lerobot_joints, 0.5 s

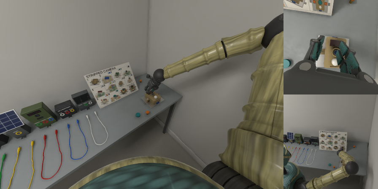R joints 136 43 29 120 76 36 64, 742 -242 128, 47 11 -87, 22 -98 0, 48. Torso joints 597. Base. Head -14 42. Camera 131 -21 652, 72 -18 -67, -24 -97 0
{"j1.pos": 135.5, "j2.pos": 42.9, "j3.pos": 29.1, "j4.pos": 120.0, "j5.pos": 76.1, "j6.pos": 35.8, "j7.pos": 64.4, "grip.pos": 43, "t1.pos": 596.6, "forward.pos": 0.0, "left.pos": 0.0, "turn_left.pos": 0.0, "pan.pos": -14.0, "tilt.pos": 42.0}

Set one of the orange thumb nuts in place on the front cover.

{"j1.pos": 136.6, "j2.pos": 37.8, "j3.pos": 30.7, "j4.pos": 123.7, "j5.pos": 91.4, "j6.pos": 46.1, "j7.pos": 75.6, "grip.pos": 43, "t1.pos": 596.5, "forward.pos": 0.1, "left.pos": 0.0, "turn_left.pos": 0.0, "pan.pos": -13.9, "tilt.pos": 42.0}
